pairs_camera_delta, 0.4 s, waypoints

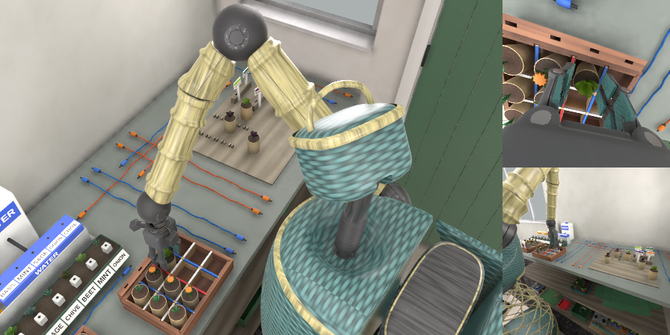R -245 250 1348, 0 67 75, 49 -65 58, 49. Base. Camera 2060, 1 -67 -75

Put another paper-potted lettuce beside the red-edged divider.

position x=+9 y=-52 z=-21 rotation rx=+0.0 ry=+0.8 rz=+0.9 | base forward=+0 left=+0 turn_left=+0.0
